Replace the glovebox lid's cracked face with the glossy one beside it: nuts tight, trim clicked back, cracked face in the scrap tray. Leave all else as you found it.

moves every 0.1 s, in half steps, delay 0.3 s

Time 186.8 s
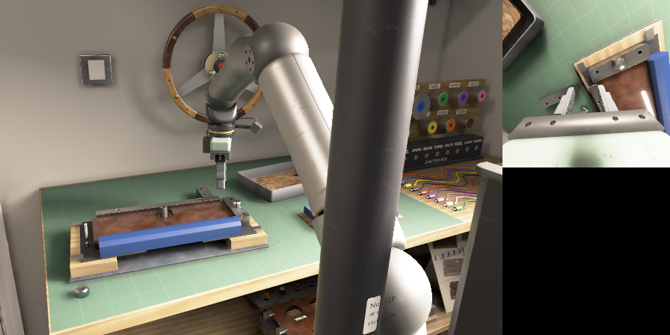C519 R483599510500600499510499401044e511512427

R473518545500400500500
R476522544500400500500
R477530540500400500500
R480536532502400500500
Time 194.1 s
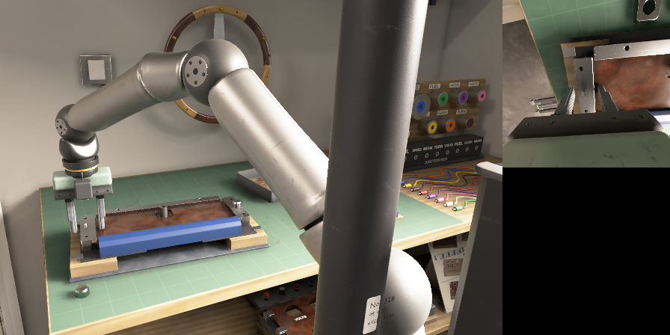C519 R415607460500600500593500536044e488518416

R522484423500422500500
R525496409500410498500
R524508405500406498500
R523520407500404500500
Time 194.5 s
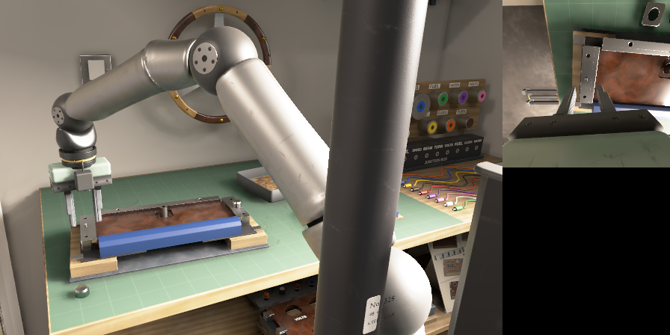C519 R417601454499600500582500558039e492512413

R524530411500406500500e526482496
R519542426500406498500
R513548450498406498500
R507542469498416500500
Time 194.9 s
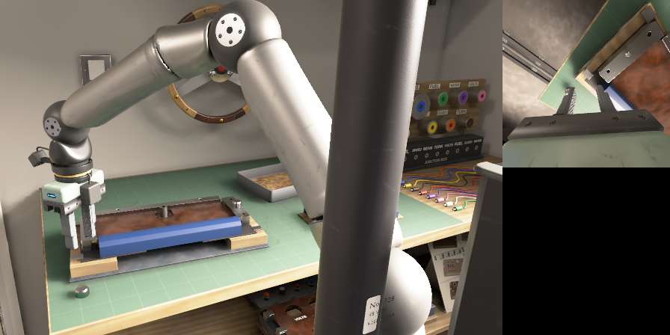C519 R422602433499600501524500597039e500504407

R503530486500432500500
R501518496500454500500
R500508500500480500500
hold
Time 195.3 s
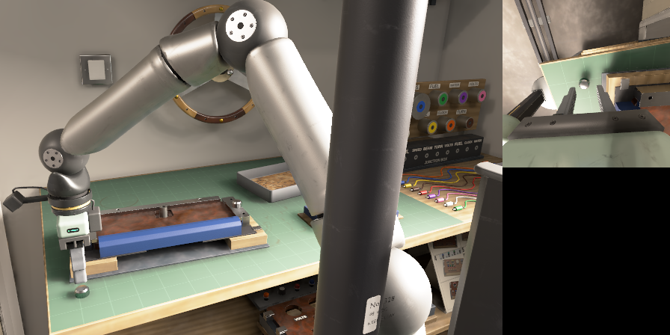C519 R425611421500600500456500590039e501504410

hold
hold
R500510500
R500520500
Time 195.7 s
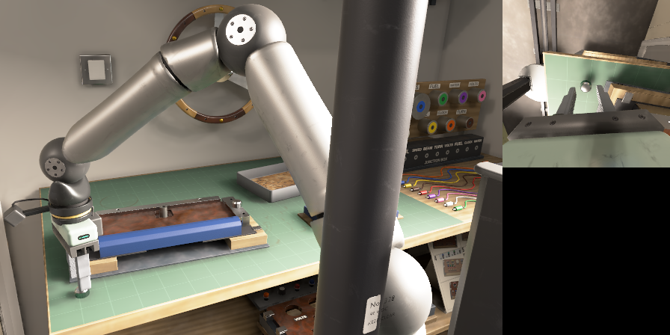C519 R425614421500600501438499579039e501506412

R500524500
R500522500
R500518500
R500512500
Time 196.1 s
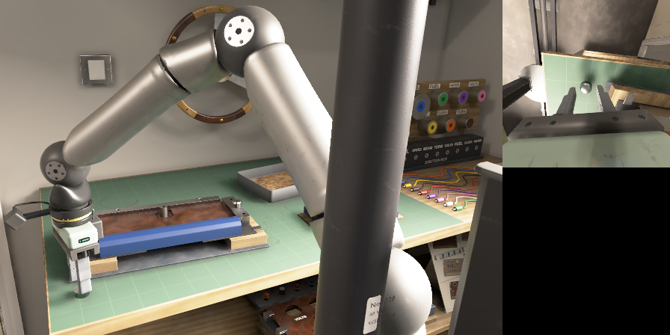C519 R425616421500600500438500579039e500507413

hold
hold
R500500500498500500461
hold
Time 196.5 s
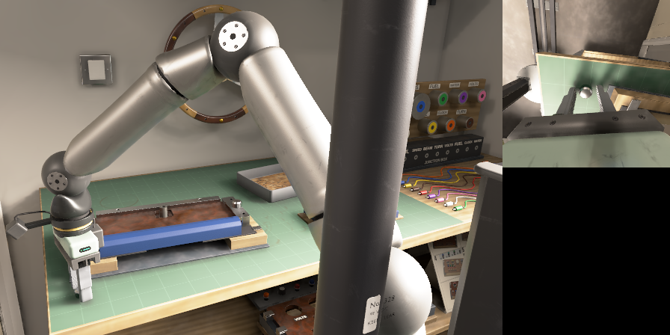C519 R425620421500600500438500579039e499508414

R500500500500500500500
R500500500
hold
hold
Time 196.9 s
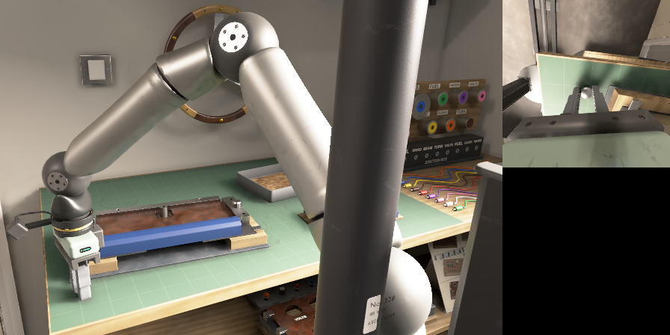C519 R425620421500600500438500579023e499508414

R500484502500476500500
R499466504500450500500
R496444516500428500500
R491432533500414500500
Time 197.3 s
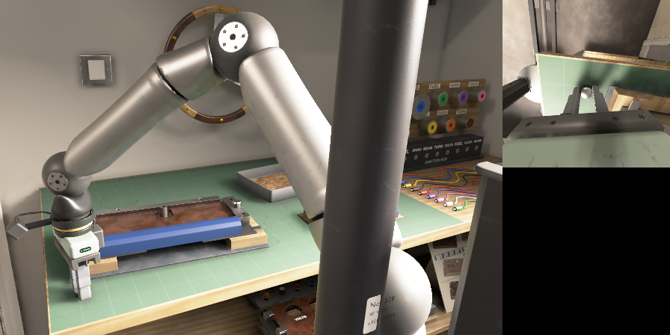C519 R425620421500600500436500577023e499508414

R483434556500408500500
R477444573500408500500
R477460585500408500500
R475472591500408500500
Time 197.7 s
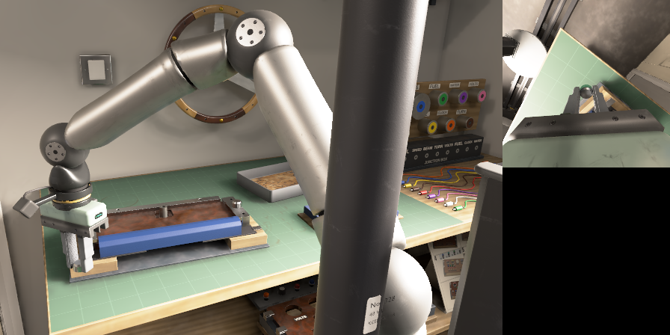C519 R424607426500600500405500530023e504508418

R473486594500406500500
R473498590502408502500
R480506571502418502500
R485512550502430500500
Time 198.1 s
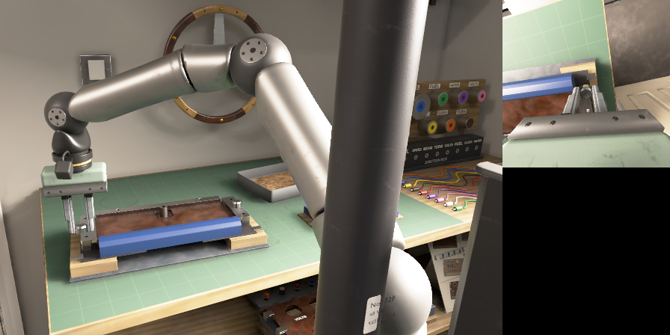C519 R418598445501600500408500461023e505516428

R490514526502458500500
R498514510500484500500
R500508502
hold
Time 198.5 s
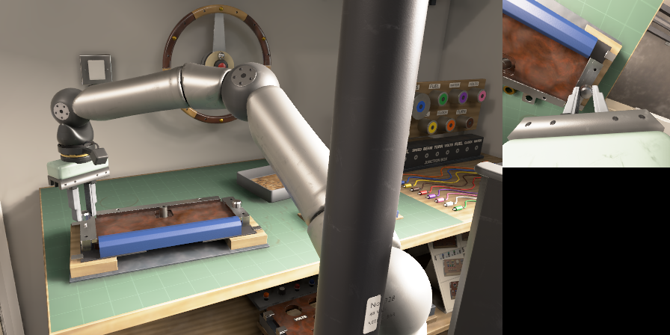C519 R414600459500600500444500417023e501528436

hold
hold
R500504500
R500508498
R500512498
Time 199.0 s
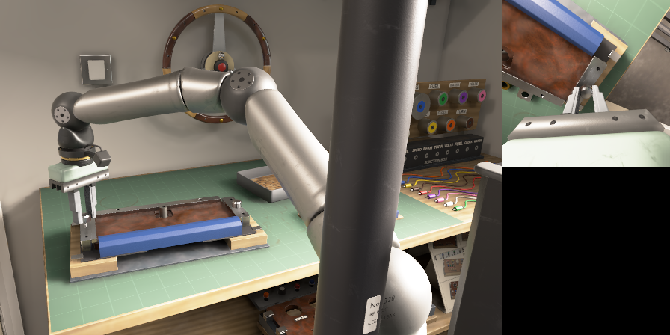C519 R414602460500600500447500415023e501530437

R500512500
R500510500
R500508500500508500500e501506504
R500504500500550500500e498498498
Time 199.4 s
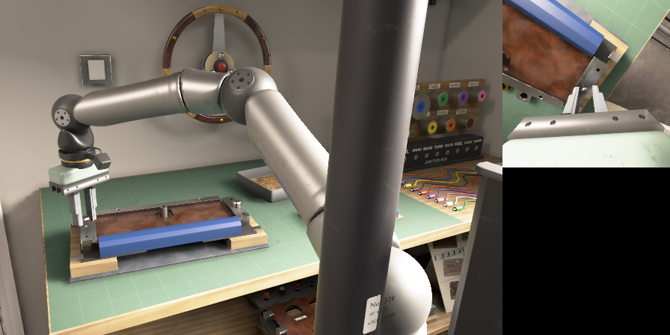C519 R414603459500600500447500415023e501530438

R500502500500594500500
R500502500500614500500
R500502500500616500500
R500502500500616500500
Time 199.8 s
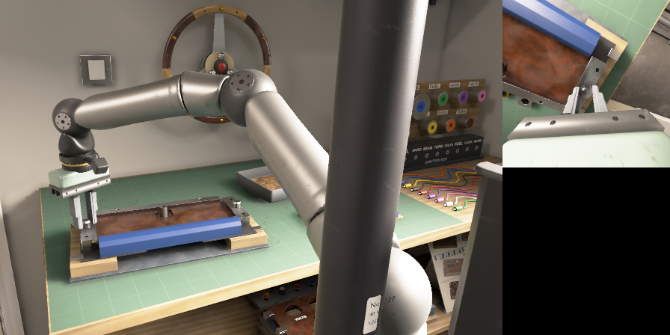C519 R414605460500600500434500425022e500530438

R500502500500616500500
R500500500500618500500
R500500500500618500500e488488481
R500500500498616500500
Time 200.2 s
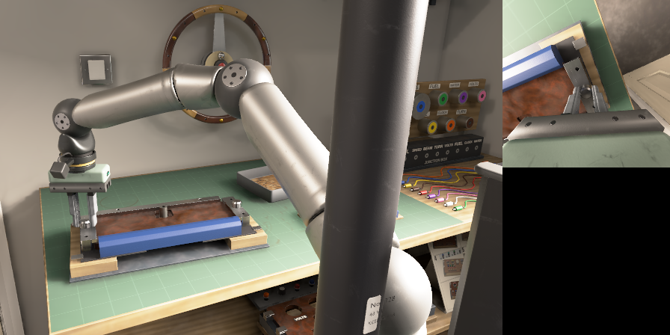C519 R414605460500600500400500503022e498525433

R500500500498616500500
R500500500500618500500
R500500500500618498500
R500500500498616498500
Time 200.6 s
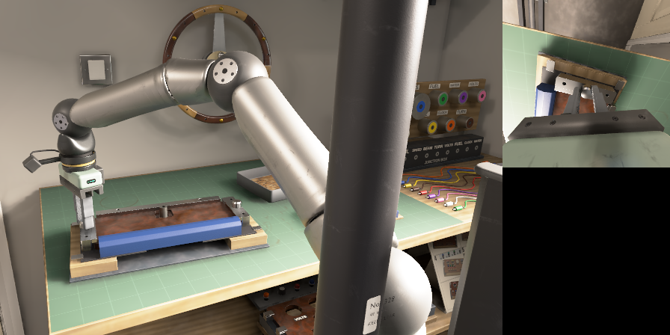C519 R414605460500600500440500580022e496522428

R500500500500616500500
R500500500500616500500
R500500500500616500500
R500500500500616500500
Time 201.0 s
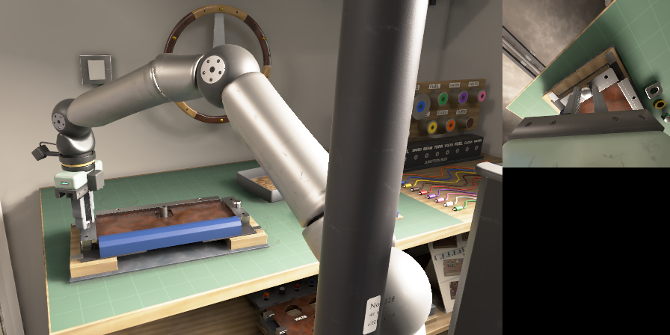C519 R414605460500600500525500597022e492520422

R500500500500616500500e488496481
R500500500500616500500
R500500500500618500500
R500500500500618500500
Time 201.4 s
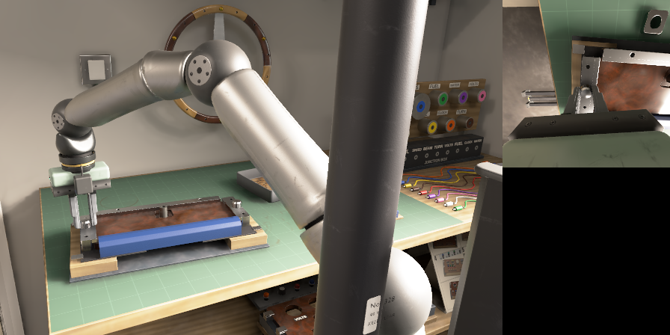C519 R414605460500600500591500541022e488518417

R500500500500616500500
R500500500500616500500
R500500500500608500500
R500500500500568500500
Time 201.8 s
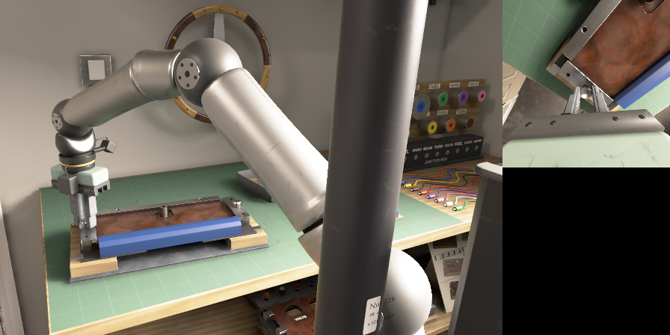C519 R414605460500600500589500455022e485517412

hold
R500500500500504500500
hold
hold
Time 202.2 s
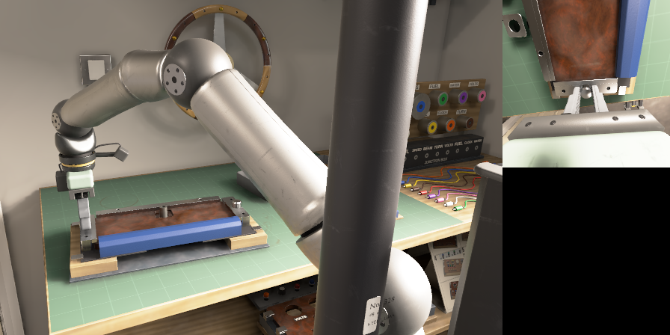C519 R414605460500600500536500407022e482517408

R500500500500498500510
R500498500500488500500
R500498500500448500500
R500500500500404500500
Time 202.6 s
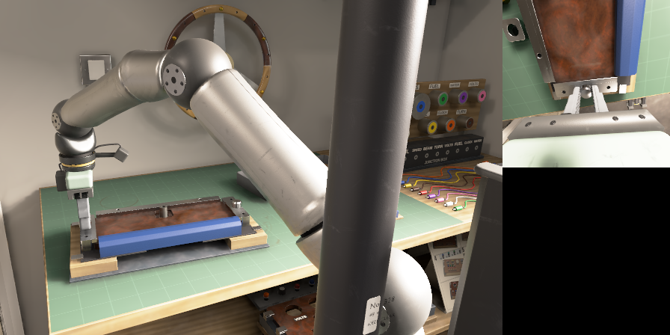C519 R414605460500600500534500406022e482517408

R500502500500386500500
R500500500500384500500
R500500500500382500500e520502529
R500500500500382500500
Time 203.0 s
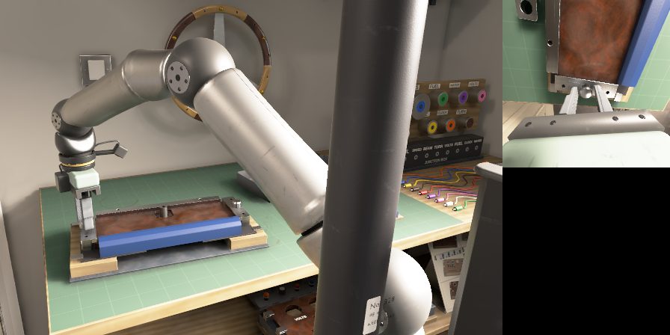C519 R414605460500600500567500426032e484517410

R500500500500384500500
R500500500500384500500
R500500500500382500500
R500500500500382500500
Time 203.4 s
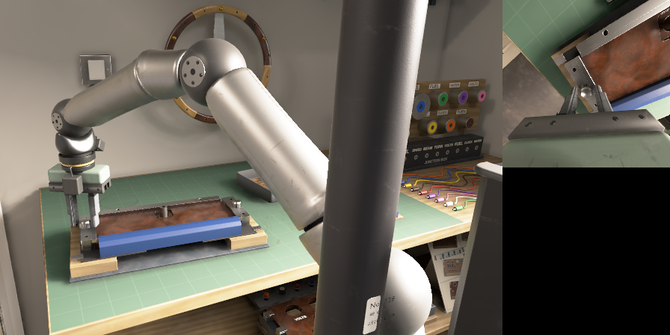C519 R414605460500600500600500507032e488518415

R500500500500384500500
R502502500500384500500
R500500500500382500500
R500500500500382500500
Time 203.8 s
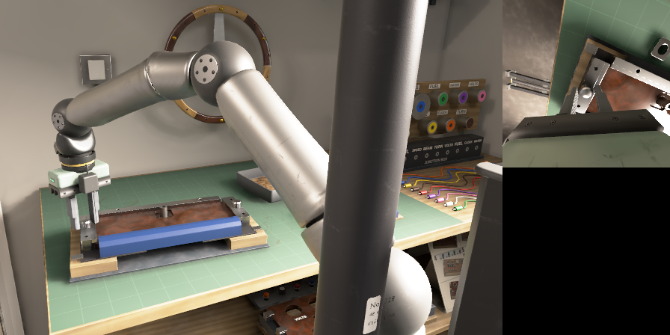C519 R414605460500600500557500582032e491519420

R500500500500384500500e516516528
R500500500500384500500
R500500500502384500500
R500500500502382500500
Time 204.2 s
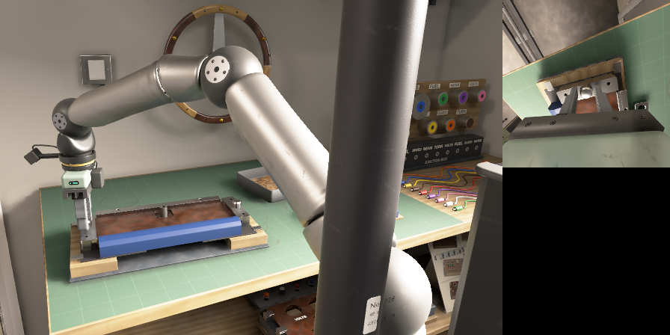C519 R414605460500600500471500596032e494521425

R500500500500382500500
R500500500500384500500
R500502500500384500500
R500500500500392500468e511522525
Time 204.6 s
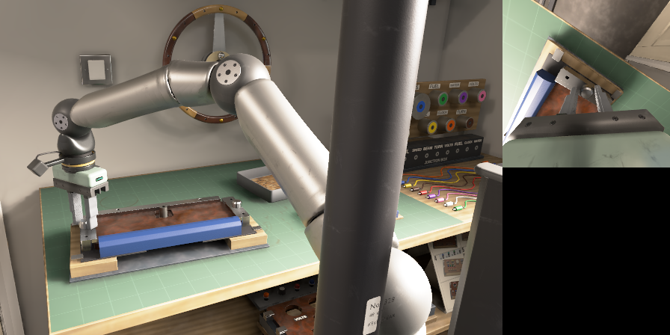C519 R414605459500600500407500537032e497524431

R500500500500434500500
R500500500500488500500
R500500500500550500500
R500500500500596500500
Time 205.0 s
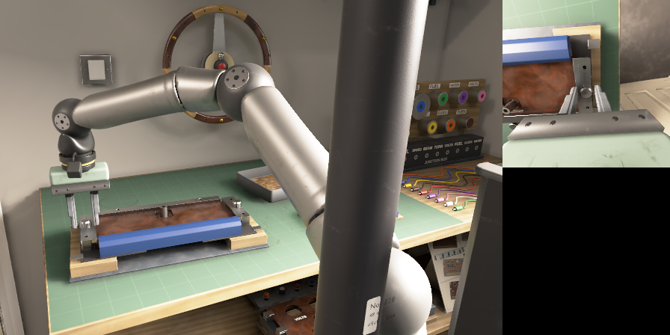C519 R414605460500600500412500453026e500528436

R500500500500614500500
R500500500500616500500
R500500500500618500500
R500500500500618500500
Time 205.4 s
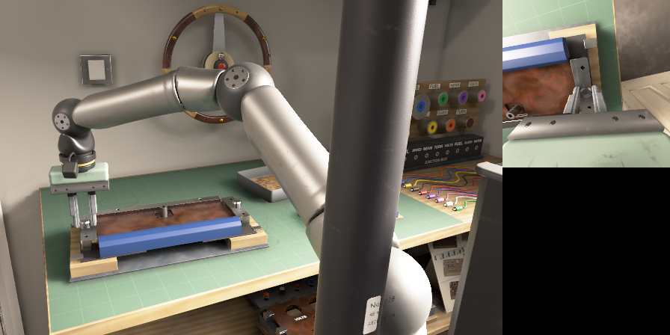C519 R414605460500600500402500480022e499527434

R500500500500616500500
R500500500500618500500e488490481
R500500500500618500500
R500500500500616500500
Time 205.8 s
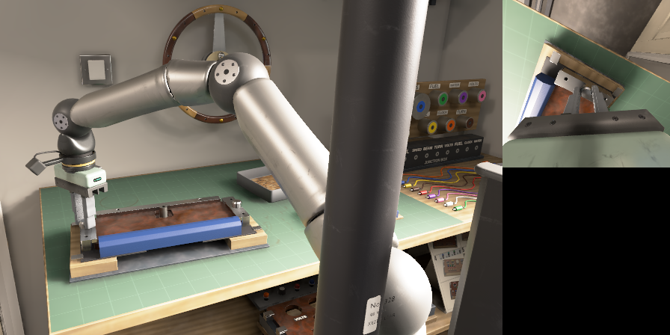C519 R414605460500600500423500564022e496523429

R500500500500616500500
R500500500500618500500
R500500500500618500500
R500500500498618500500
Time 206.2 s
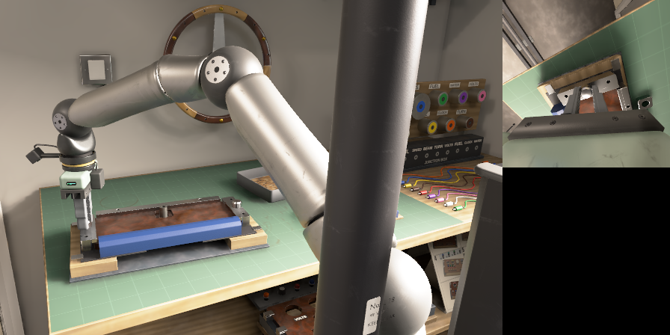C519 R414605460500600500502500600022e493520424

R500500500498616500500
R500500500500616500500
R500500500500618500500
R500500500500618500500e488496481
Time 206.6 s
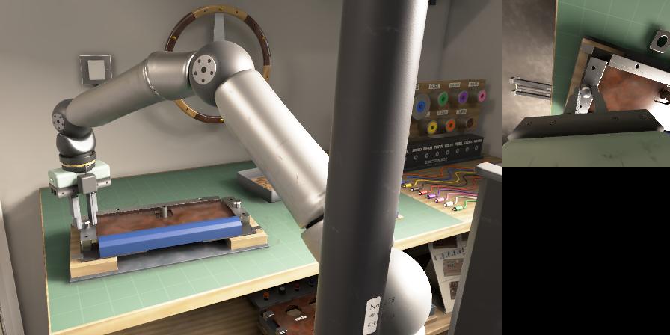C519 R414605460500600500580500561022e490518418

R500502500500618500500
R500502500500618500500
R500502500500616500500
R500502500500608500500
